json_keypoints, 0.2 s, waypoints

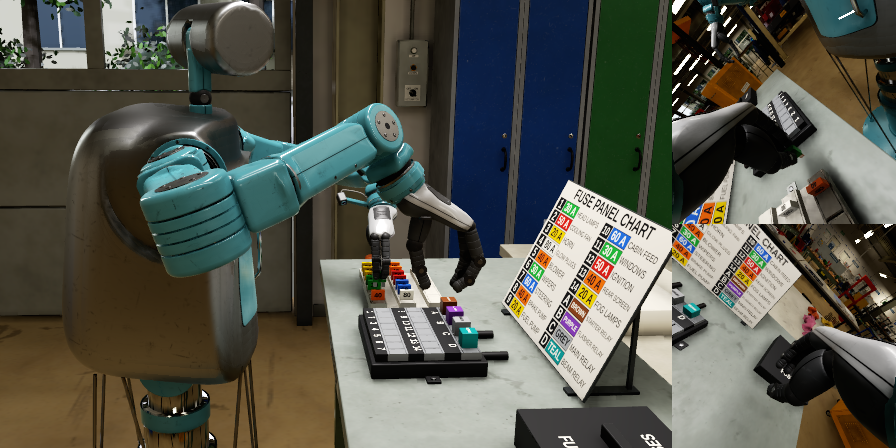R 417 -327 245, 0 0 -100, 100 1 0, 27, tips 15 26 124, 21 68 126, 4 68 125. L 394 197 92, 0 -13 -99, -1 99 -13, 4, tips 15 -38 124, 21 -56 126, 4 -57 125. Base. Camera 219 -1284 559, 6 97 -24, 100 -6 1
{"right": {"points": [417.2, -326.9, 365.4, 393.5, -327.0, 245.4, 440.4, -326.5, 245.3], "thumb": [14.7, 26.1, 124.4], "index": [21.1, 67.7, 125.5], "middle": [4.2, 68.3, 125.0]}, "left": {"points": [393.5, 212.2, 211.2, 393.8, 208.4, 90.7, 393.9, 184.6, 93.9], "thumb": [14.7, -37.6, 124.4], "index": [20.7, -55.9, 125.6], "middle": [4.2, -57.2, 125.2]}, "base": [0.0, 0.0, 0.000]}

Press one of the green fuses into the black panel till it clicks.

{"right": {"points": [417.4, -326.3, 365.5, 393.8, -326.1, 245.5, 440.8, -326.2, 245.5], "thumb": [14.7, 25.7, 124.5], "index": [21.0, 67.4, 125.6], "middle": [4.2, 68.4, 125.0]}, "left": {"points": [392.1, 131.3, 204.7, 392.1, 120.9, 84.7, 392.3, 101.2, 88.1], "thumb": [16.9, -55.5, 117.8], "index": [20.2, -43.9, 121.7], "middle": [4.5, -52.9, 123.0]}, "base": [0.0, 0.3, 0.000]}
